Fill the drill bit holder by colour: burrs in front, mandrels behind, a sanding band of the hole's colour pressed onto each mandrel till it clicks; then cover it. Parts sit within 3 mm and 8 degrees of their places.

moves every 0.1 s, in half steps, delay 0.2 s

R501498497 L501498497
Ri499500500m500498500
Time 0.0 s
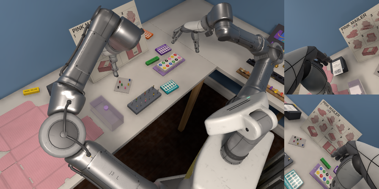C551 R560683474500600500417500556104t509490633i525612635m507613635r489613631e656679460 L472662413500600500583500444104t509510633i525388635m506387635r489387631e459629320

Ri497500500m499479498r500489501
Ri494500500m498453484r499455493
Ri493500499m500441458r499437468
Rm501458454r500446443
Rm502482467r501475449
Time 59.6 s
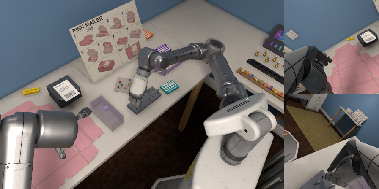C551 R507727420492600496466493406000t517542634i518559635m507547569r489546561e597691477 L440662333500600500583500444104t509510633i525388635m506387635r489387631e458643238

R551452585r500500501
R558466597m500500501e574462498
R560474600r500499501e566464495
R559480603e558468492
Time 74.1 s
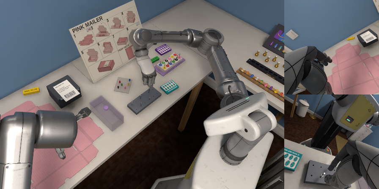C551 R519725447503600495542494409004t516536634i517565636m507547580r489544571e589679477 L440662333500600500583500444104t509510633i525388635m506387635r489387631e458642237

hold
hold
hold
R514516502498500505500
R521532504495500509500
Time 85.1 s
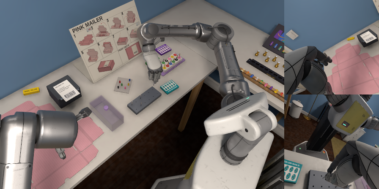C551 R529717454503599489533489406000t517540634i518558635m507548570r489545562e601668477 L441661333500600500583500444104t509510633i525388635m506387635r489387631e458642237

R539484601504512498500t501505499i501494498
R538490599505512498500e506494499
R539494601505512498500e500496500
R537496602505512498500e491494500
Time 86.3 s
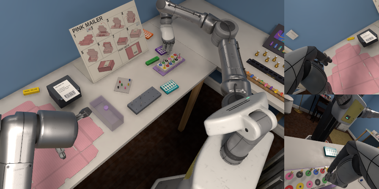C551 R547723505503600493510493401000t517540634i518558636m507548571r489545563e602666476 L441661333500600500583500444104t509510633i525388635m506387635r489387631e458642237

hold
hold
R502506499
R502514499
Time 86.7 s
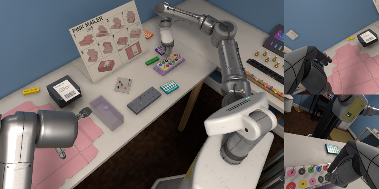C551 R547725505504600494509494401000t517540634i518558636m507548571r489545563e602666477 L441661333500600500583500444104t509510633i525388635m506387635r489387631e458642237

R501518497
R501518497i501496499
R501518497t500502500i500499500
R501516497t500499500i500500499
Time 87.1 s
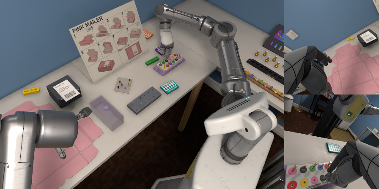C551 R547729505504600494509494401000t517540634i518558636m507548571r489545563e602667477 L441661333500600500583500444104t509510633i525388635m506387635r489387631e458642237

R501508497i500500499
Rt500499500i500501500
Rt500499500
Rt499497500i499503500
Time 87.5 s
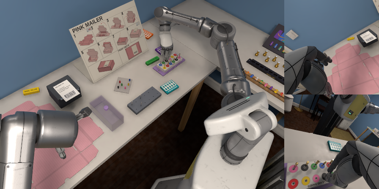C551 R547731505504600494509494401000t517539635i518560635m507548571r489545563e602668477 L441661333500600500583500444104t509510633i525388635m506387635r489387631e458642237

R502498499t499496500i499504500
Rt499497500i499505500m500499503r500499503
Rt500499500m500498504r500499505
R501494497t500501500m500499505r500499506
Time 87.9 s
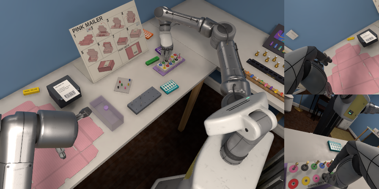C551 R547731505504600494509494401004t516535635i517563636m507548572r489545563e602668477 L441661333500600500583500444104t509510633i525388635m506387635r489387631e458642237

R501476497m500499504r500499505
R499456492m500500502
R488444473500496500500m500500502r500499502
R475446448500490500500m500500502r500500501
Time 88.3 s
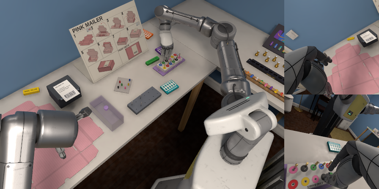C551 R547727505504600494509494401004t516536635i517565636m507546577r489544570e602667477 L441662333500600500583500444104t509510633i525388635m506387635r489387631e458642237

R459464424501488502500e497476497
R450486408499488503500m500501502
R447496401498488501500
R447498401498486501500
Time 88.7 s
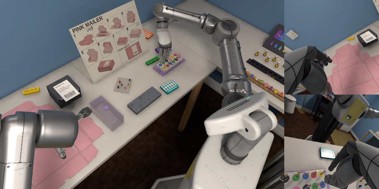C551 R540720491504600495516495401004t516536635i517565636m507546579r489544571e603662476 L441662333500600500583500444104t509510633i525388635m506387635r489387631e458642237

R447500401499486503500
R446500399497486503500e462496499
R446502399496488502500
R447504401496488502500
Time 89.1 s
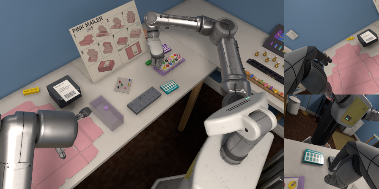C551 R529720471504600495526494404004t516536635i517565636m507547580r489544571e599662476 L441661333500600500583500444104t509510633i525388635m506387635r489387631e458642237

R447510401499486503500
R447512401499486503500
R449514405499488503500e438506493
R452514412497490503500
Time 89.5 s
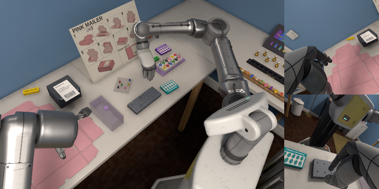C551 R518722452504600495535494407004t516536635i517565636m507547580r489544571e588663476 L440662333500600500583500444104t509510633i525388635m506387635r489387631e458642237

R461512428499490503500
R474510446498492501500
R486506469
hold
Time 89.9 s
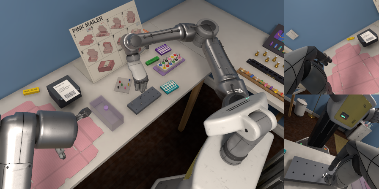C551 R509724437503600495542494409004t516536635i517565636m507547580r489544571e577665474 L440662333500600500583500444104t509510633i525388635m506387635r489387631e458642237

hold
hold
hold
R512514503498500505500
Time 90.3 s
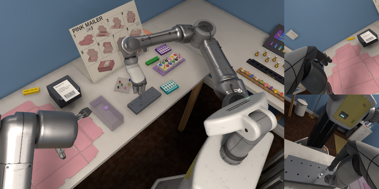C551 R508725435503600494542494409004t516536635i517565636m507547580r489544571e577665474 L440662333500600500583500444104t509510633i525388635m506387635r489387631e458642237

R521530504495500509500
R520540504
R510536502497500503500
R502522499e496508500
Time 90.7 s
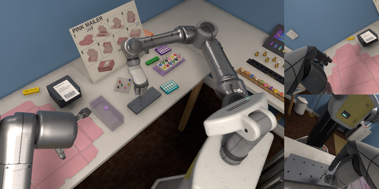C551 R511730436499600492542493410004t516536635i517565636m507547580r489544571e581668475 L441661333500600500583500444104t509510633i525388635m506387635r489387631e458642237

hold
hold
Rt500503500i500497500
Rt501506500i501494500
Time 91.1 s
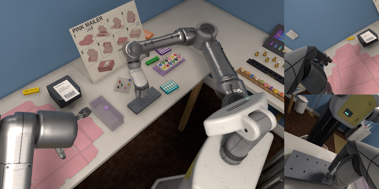C551 R511733436499600492542493410004t516536635i517565636m507547580r489544571e581669475 L440662333500600500583500444104t509510633i525388635m506387635r489387631e458642237

Ri501494500
Rt501506500i501493500
Rt500502500
Rt501505498i501494498m500500499
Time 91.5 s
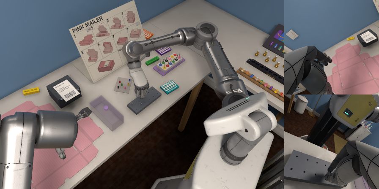C551 R511733436499600492542493410000t517541635i517560636m507547580r489544571e581669475 L440662333500600500583500444104t509510633i525388635m506387635r489387631e458642237

Rt501509496i502490496m500500496r500500497
Rt501513495i502488495
Rt501512496m500500496r500500497
R502496499t501511497m500500497r500500497
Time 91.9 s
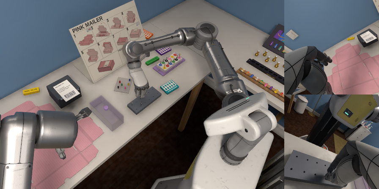C551 R511733436499600492542493410000t517542634i518559636m507547577r489544569e581669475 L440662333500600500583500444104t509510633i525388635m506387635r489387631e458642237

R502480499t501510497i501491497m500500497r500500497
R503462503t501509497i501492497m500500497r500500497
R513444518502504499500t501508497m500500497r500501497
R525436541502508499500t501508498i501492498m500500497r500501497
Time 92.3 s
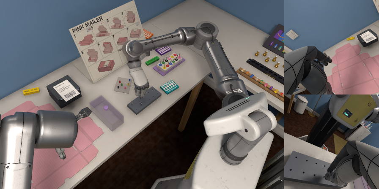C551 R511729436499600492542493410000t517542634i517559636m507547573r489544565e581667475 L440662333500600500583500444104t509510633i525388635m506387635r489387631e458642237

R540444570499510498500i501493498m500500497e547472503
R551462589499512498500t500507498r500501499e556480503
R556474600501512497500e554486502
R558478601503512497500e551492501
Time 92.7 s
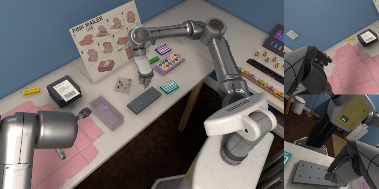C551 R518719448499600492536493407000t517542635i517559636m507548570r489545562e591662476 L440661333500600500583500444104t509510633i525388635m506387635r489387631e458642237

R558478601501512497500m500500501e544492500
R559482603501512497500e537496499
R559486603503512497500r500500501e528496499
R557490604503512497500t500506498
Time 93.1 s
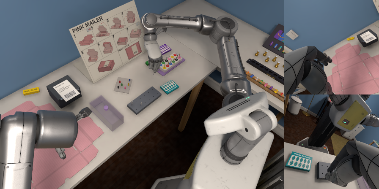C551 R530714469499600492528493404000t517542634i517559636m507548570r489545562e602660475 L441662333500600500583500444104t509510633i525388635m506387635r489387631e458642237

R557492604503512497500
R559498603503512497500
R559498603503512497500
R556504600503512497500e483502501
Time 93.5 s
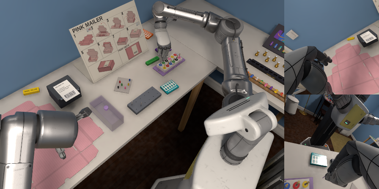C551 R541713491500600493519493402000t517541634i517559636m507548571r489545563e606660475 L441661333500600500583500444104t509510633i525388635m506387635r489387631e458642237

R546526584503512497500e475504502
R534548561503510497500e477516502
R521560532504506498500
R508552512504504498500
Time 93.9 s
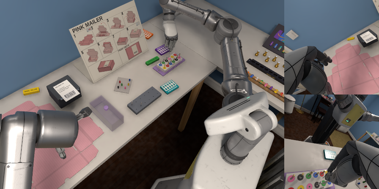C551 R551718508501600493510492401000t517541634i517559636m507548571r489545563e603662476 L441662333500600500583500444104t509510633i525388635m506387635r489387631e458642237

R502530499
hold
hold
hold
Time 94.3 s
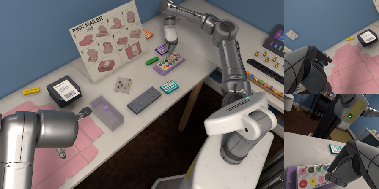C551 R552725510502600494509494401000t517541634i517559636m507548571r489545563e603665476 L441661333500600500583500444104t509510633i525388635m506387635r489387631e458642237

R499506498
R499514498
R501518497
R501518497t501505499i501495499
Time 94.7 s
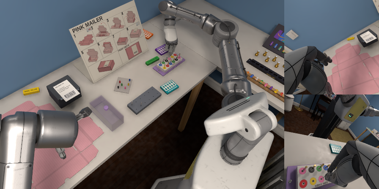C551 R552727510502600494509494401000t517541634i517559636m507548571r489545563e603666476 L441661333500600500583500444104t509510633i525388635m506387635r489387631e458642237

R501516497t500502500i500498500
R501514497t500499500i500500499
R502508499i500500499
Rt500499499i500501499
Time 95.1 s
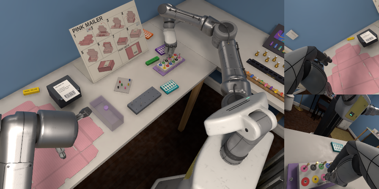C551 R552730510502600494509494401000t517541635i517560637m507548571r489545563e603667477 L441661333500600500583500444104t509510633i525388635m506387635r489387631e458642237

Ri500502500
Rt500497500i500504500
Rt499495500i499506500m500500502r500499502
Rt499496500i499505500r500499505
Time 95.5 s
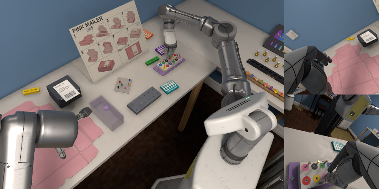C551 R552731510502600494509494401000t517539634i517561636m507548571r489545563e603668477 L441661333500600500583500444104t509510633i525388635m506387635r489387631e458642237

Rt500499500m500500502r500499506
R501494497i500501500m500500502r500499505
R501476497m500500502r500499503
R497456493i500499500m500500502
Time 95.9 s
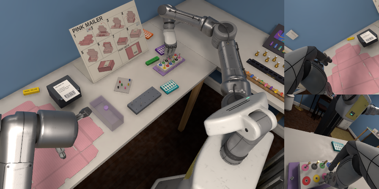C551 R552731510502600494509494401005t516535634i517566636m507548573r489544569e603668477 L441661333500600500583500444104t509510633i525388635m506387635r489387631e458642237

R487444471500506500500m500500502r500500501
R475446443500510500500m499500502e522470495
R463464418500514500500m499500502e528472494
R455484404498516501500m500500502e525476493
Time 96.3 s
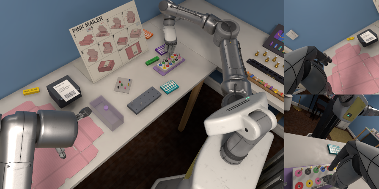C551 R549722504502600494505494400004t516536634i517565636m507548576r489543571e606663476 L441661333500600500583500444104t509510633i525388635m506387635r489387631e458642237

R452498397498516501500m500500502
R449500396499514503500m500500502
R450500393499514503500m500500502
R450500393498516501500
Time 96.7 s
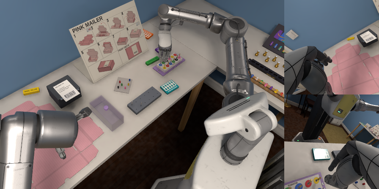C551 R539720485501600495495495400004t516536634i517565636m507547578r489544571e612659474 L440662333500600500583500444104t509510633i525388635m506387635r489387631e458642237

R450502393496516502500m500500501e497494499
R449504396497516503500e489494500
R449506396499516503500e483494501
R451510395499516503500e477498502
